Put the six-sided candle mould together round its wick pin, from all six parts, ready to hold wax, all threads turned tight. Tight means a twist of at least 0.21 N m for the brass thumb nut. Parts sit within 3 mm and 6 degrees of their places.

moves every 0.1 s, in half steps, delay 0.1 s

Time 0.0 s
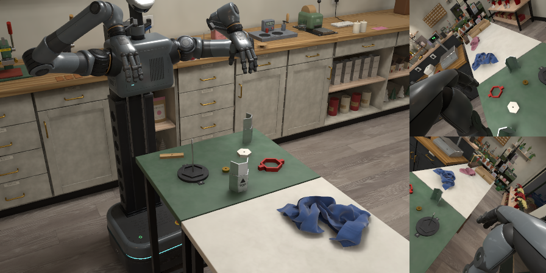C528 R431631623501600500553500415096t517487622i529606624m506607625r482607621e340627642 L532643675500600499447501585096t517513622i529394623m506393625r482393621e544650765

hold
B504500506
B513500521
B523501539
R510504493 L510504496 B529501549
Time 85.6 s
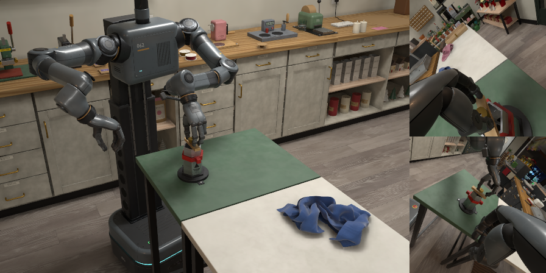C528 R417676567500600500591500542014t517531623i525562625m506562624r486562621e350622627 L488691609500600500450500587043t521487624i526428624m506428625r487460566e520660707

L509500563t496491499e532510543
L468500544t499497500
R496500501 L439500498t501500500
L427500465t501501500
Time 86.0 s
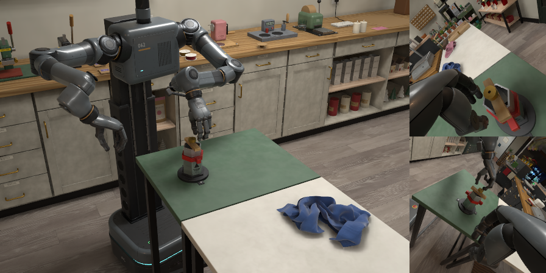C528 R419676567500600500591500542014t517531623i525562625m506562624r486562621e351622627 L489691618500600500450500586033t516478623i526428624m506428625r487460566e526662716

R493500498 L418500453
R490500497 L449500451i499510499
L494498448
L539498469i500501500m500503499
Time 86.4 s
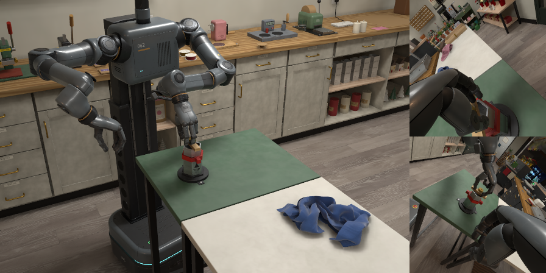C528 R417676566500600500591500542014t517531623i525562625m506562624r486562621e351622627 L478692608501600501450500586035t517479623i526428624m506427625r487460566e516661705

R507498502 L560500503e532494519
R510500503 L568502527
R508500501 L566502535
L550500547t494493499
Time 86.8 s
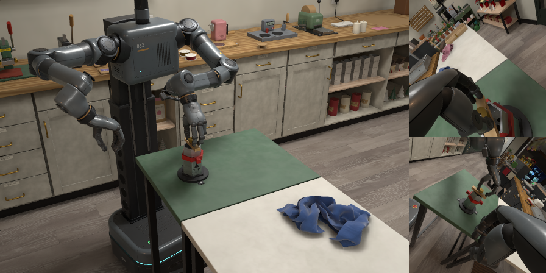C528 R417676567500600500591500542014t517531623i525562625m506562624r486562621e350623627 L488691609500600500450500587042t521487624i526428624m506428624r487460566e520659707

L509500563t496490499
L468500544t499497500
R496500501 L439500498
R493500500 L427500465t501501500m500499500e458490449
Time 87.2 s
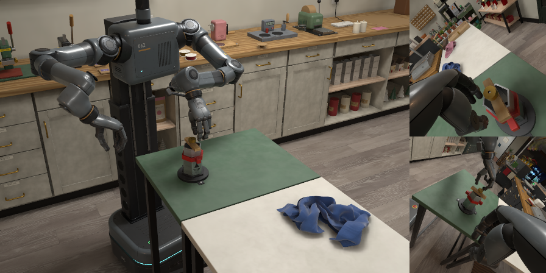C528 R419676567500600500591500542014t517531623i525562625m506562624r486562621e351623627 L489691618500600500450500586033t516477623i526428624m506428624r487460566e526663716

R493502498 L418500453t501501500i500502500e451484444
R490502497 L449500451i499510499
L494498448m500507499
L536498471i500501500
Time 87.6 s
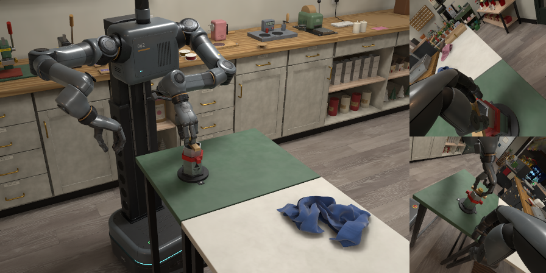C528 R417677566500600500591500542014t517531623i525562625m506562624r486562621e351622627 L478692608501600501450500586035t517478623i526428624m506426624r487460566e517660705

R508496504 L550500510i500499500m500501500
L538502531
R508500501 L514502532
L500502520t497498500
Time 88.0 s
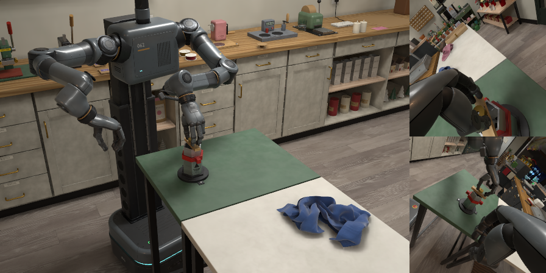C528 R418676567500600500591500542014t517531623i525562625m506562624r486562621e350622627 L485692609500600500450500587036t519481624i526428624m506428624r487460566e519660707

hold
R497500500
L499500498
hold
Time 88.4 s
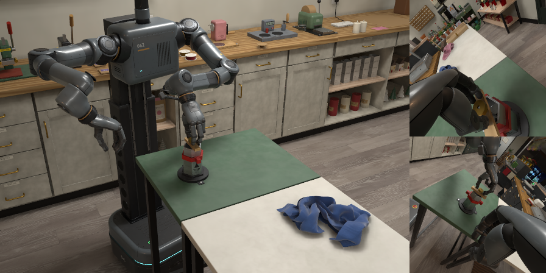C528 R418676566500600500591500542014t517531623i525562625m506562624r486562621e351623627 L485692611500600500450500587034t516479624i526428624m506428624r487460566e520661709

L520498500
L553498501499500498500
R500500500 L548498521e532500533
L509498553e530510540
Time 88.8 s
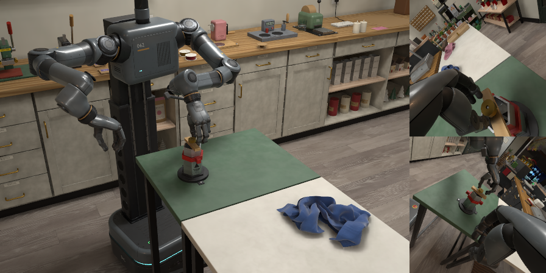C528 R418676567500600500591500542014t517531623i525562625m506562624r486562621e351622627 L492692611501600500450501587034t516479624i526428624m506428624r487460566e522661711

L468500544e508512517
L441500501e478502477
L431500467500500500500
L420500452
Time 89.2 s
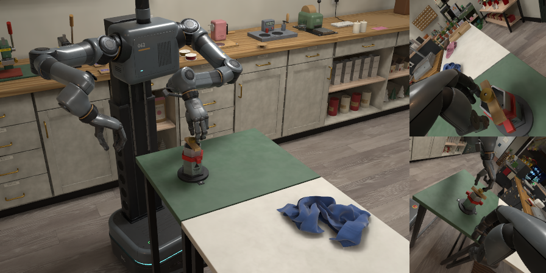C528 R419676567500600499591500542014t517531623i525562625m506562624r486562621e351623627 L487691616501600499449501586038t516479624i527420625m506428624r487460566e524662714

R490502497 L448500449i499511499
L491498447i500504500
L536498468i500501500
R507498502 L561500505i500499500
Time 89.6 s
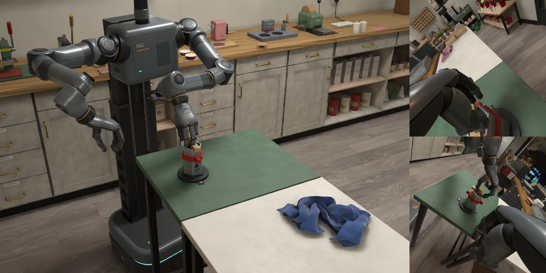C528 R416676566500600500591500542014t517531623i525562625m506562624r486562621e350622627 L479691605501600500450501587034t516479624i526429624m506427624r487460566e516660704

L568500527
R508500501 L568500534e545504544
L550502547t494493499e542506546
L509502563t496490499e531514544
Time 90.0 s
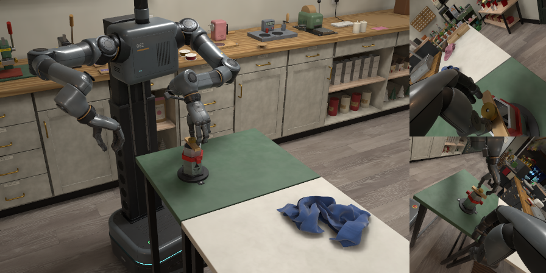C528 R417676567500600500591500542014t517531623i525562625m506562624r486562621e350623627 L492691611501600499450501586038t517483624i526428624m506428624r487460566e522660710

L468500544t500497499
R494498499 L439498498t501500500
R492500499 L427500465t501501500
R493502498 L418500453
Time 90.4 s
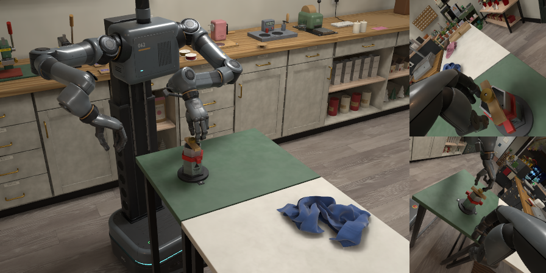C528 R419676567500600499591500542014t517531623i525562625m506562624r486562621e351623627 L487691616501600499448502586037t517478623i526421625m506428624r487460566e524662714

R492502499 L449500451i499510499
L494498448i500503500m500507499
L539498469
R507498502 L561500505e533494521
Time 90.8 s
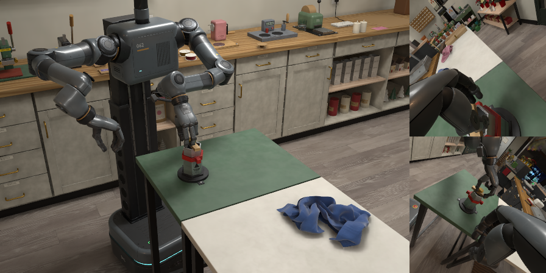C528 R416676566500600500591500542014t517531623i525562625m506562624r486562621e350622627 L479691605501600500450501587034t517478623i526428624m506428625r487460566e515660704

L568502527m500499500
R508498501 L568500534m500499500
R506498501 L550500547
L509502563t496490499
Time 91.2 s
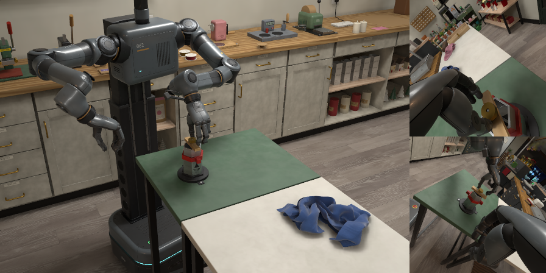C528 R417676567500600500591500542014t517531623i525562625m506562624r486562621e350623627 L492691611501600499450501586038t518483624i526428625m506428625r487460566e523660710

L469502543t499497500
R496500501 L439498498
L425498466t501501500e458490449
R493502498 L418500453e451484444
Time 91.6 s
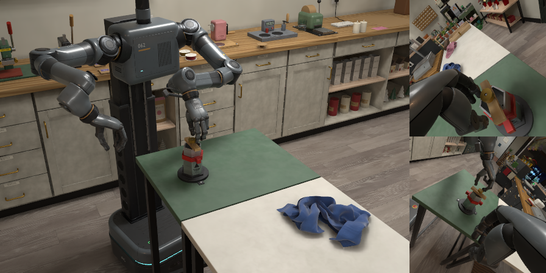C528 R419676567500600499591500543014t517531623i525562625m506562624r486562621e351623627 L487692616501600499448502586037t516478624i526421625m506428625r487460566e524663714

R490502497 L448500449i499510499
L491498447m500507499
R495498504 L535496469i500501500
R505498504 L550500510i500499500m500501500
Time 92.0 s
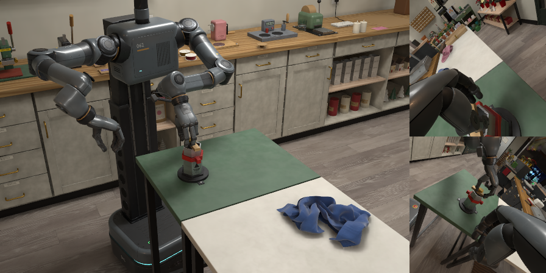C528 R416676566500600500591500542014t517531623i525562625m506562624r486562621e351622627 L479692605501600500450501587034t517478623i526429624m506428625r487460566e516659704

R511498502 L541502532
R508498501 L514500532
R503500500 L503500520
L495500506t498498500
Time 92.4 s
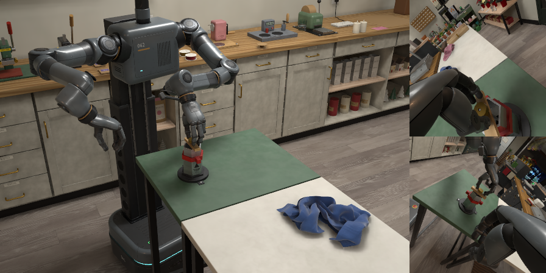C528 R418676567500600500591500542014t517531623i525562625m506562624r486562621e351623627 L485692611501600499450501587035t517480623i526428625m506428625r487460566e520661709

R497500500
L497500500
hold
hold
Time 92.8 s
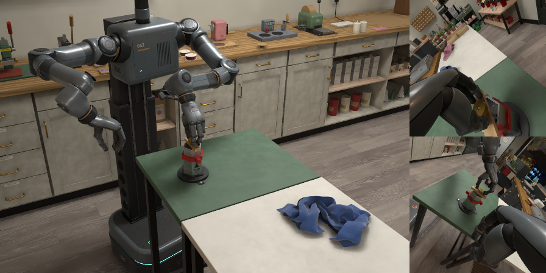C528 R418676566500600500591500542014t517531623i525562625m506562624r486562621e351623627 L485692611501600499450501587034t516478624i526428625m506428625r487460566e520661709

L500500500t501497500i500503500m500503500
L499500498t501495500i500504500m500505500
Li500504500m500505500
Lt500496500i500505500m500505500
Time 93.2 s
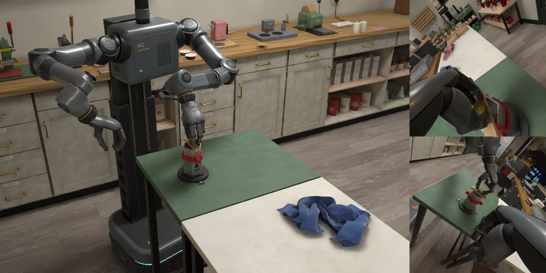C528 R418676566500600500591500542014t517531623i525562625m506562624r486562621e351623627 L485692611501600499450501587028t517476624i526431625m506432625r487460566e520661709

Lt500501500i500505500m500505500
Li500505500m500501500
Lt500498499i500501500m500501499
Lt501482496i500506498m500508497r500500499
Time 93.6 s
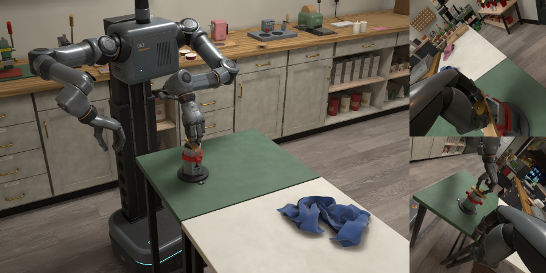C528 R418676566500600500591500542014t517531623i525562625m506562624r486562621e351623627 L485692611501600499450501587025t517476624i525435625m506434625r487460566e520661709

Lt503468489i499512496m500514494r500500497
L500498500500504500500i499513496m500514494
L500498500500520500500i499513496m500515494r500500497
L502498499498540501500r500500497
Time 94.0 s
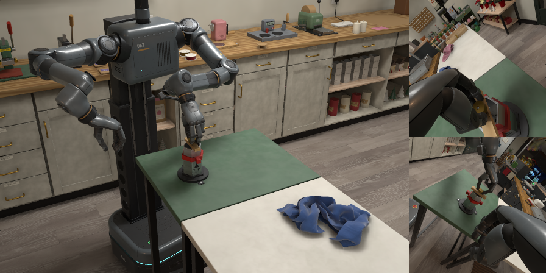C528 R418676567500600500591500542014t517531623i525562625m506562624r486562621e351623627 L484692611501600500453501588021t516473623i525436624m506435625r487460564e520661709

L502498499498550501500t504468488i499515495m500517493e532488523
L500498500498552501500t503466486i499516494r500500497
L500498500500552500500t502462483i499518493m500518492
L499500498500552500500t501461482i498519493m500518491r500499497
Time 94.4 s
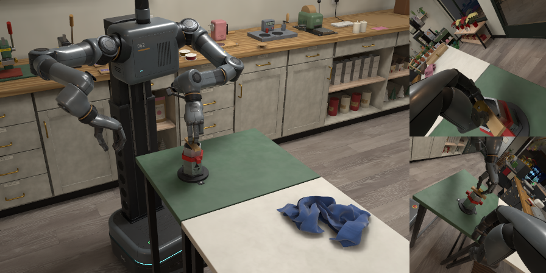C528 R418676567500600500591500542014t517531623i525562625m506562624r486562621e351623627 L485692611500600499486501599020t520472623i525436624m506437624r487459560e526659714

L499498498498552501500
L500498500500552503500r500499498
L500498500501552502500
L499498498500548500500
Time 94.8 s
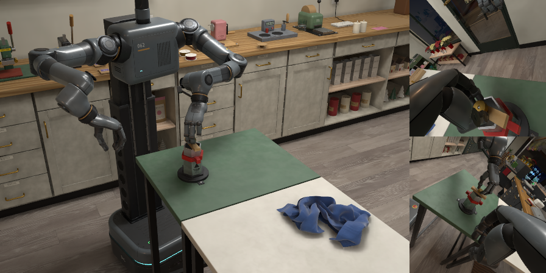C528 R418676567500600500591500542014t517531623i525562625m506562624r486562621e351623627 L485692611500600499524501597019t520472623i525435624m506437624r487458557e530656716

L497498500498530501500t499462482r500499499
L497498500498512501500
hold
hold
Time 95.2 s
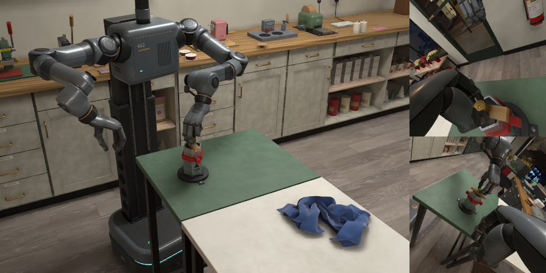C528 R418676567500600500591500542014t517531623i525562625m506562624r486562621e351623627 L485692611499600499541502591019t521472623i525435624m506437624r486457556e531654716

Lt499471489i499515495m500513494
Lt499490497i500505498m500505498
Lt500501500i500499500m500499500
Li500499500
Lt499501500i500498500m500498500
R498500501 Lt499501500i500497500m500498500
Lt499504500i501494500m500494500r500501502
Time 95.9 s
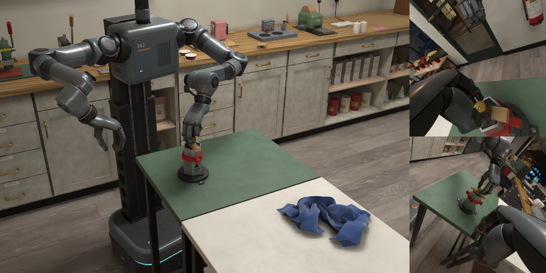C528 R418676566500600500591500542014t517531623i525562625m506562624r486562621e351623627 L485692611499600498541502591024t522475624i525434624m506435625r486457556e531654716

Lt497510499i501490500m500487499r500501505
Lt496509500i501492500m500489500r500502506
Lt497505500m500494500r500502506
Lt498500500r500501505
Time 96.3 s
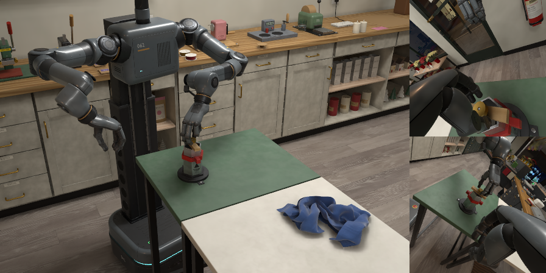C528 R418676567500600500591500542014t517531623i525562625m506562624r486562621e351623627 L485692611499600499542502591043t519483623i526424625m506424624r487459561e531654716

Lr500500504
L501498502
L501484502
L500466500
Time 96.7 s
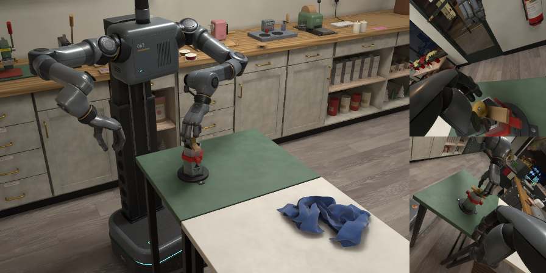C528 R418676567500600500591500542014t517531623i525562625m506562624r486562621e351623627 L485692611499600499541502591044t517484623i526423625m506423624r487460566e531654716

L500438500e508464491
L500416503
L499410516
L498420534
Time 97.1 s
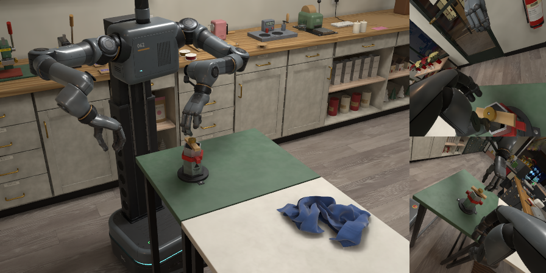C528 R418676566500600500591500542014t517531623i525562625m506562624r486562621e351622627 L485679611499600498541502591044t517483623i526423624m506423624r487460566e532648715

L497436567
L495460594
L496488582
L497506552
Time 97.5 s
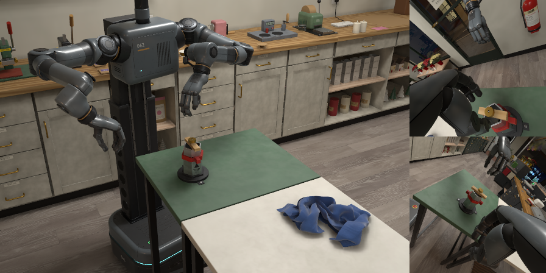C528 R418676566500600500591500542014t517531623i525562625m506562624r486562621e351622627 L484666624499600498541502591044t517483623i526423624m506423624r487460566e538644722

L498510521
hold
hold
hold
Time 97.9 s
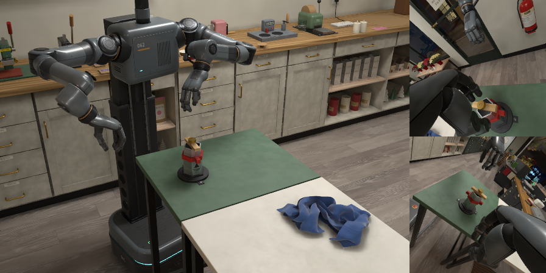C528 R418676567500600500591500542014t517531623i525562625m506562624r486562621e351622627 L484667631499600498541502591044t517483623i526423624m506423624r487460566e541646727

hold
hold
hold
hold
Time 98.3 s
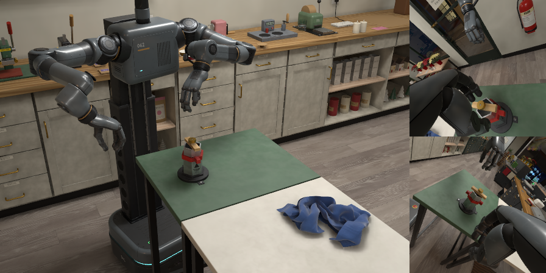C528 R418676567500600500591500542014t517531623i525562625m506562624r486562621e351622627 L484667631499600499541502591044t517483623i526423624m506423624r487460566e541646727

hold
hold
hold
hold
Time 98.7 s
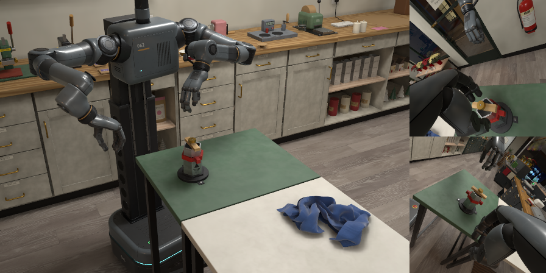C528 R418676566500600500591500542014t517531623i525562625m506562624r486562621e351622627 L483667631499600499541502591044t517483623i526423624m506423624r487460566e540646727

hold
hold
hold
hold
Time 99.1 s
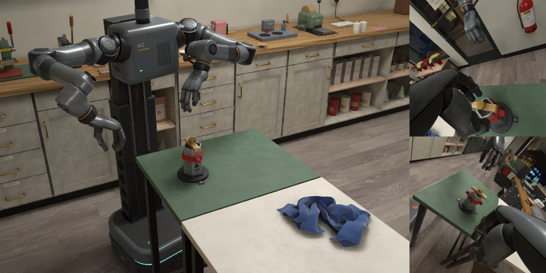C528 R418676567500600500591500542014t517531623i525562625m506562624r486562621e351622627 L483667631499600499541502591044t517483623i526423624m506423624r487460566e540646727

done
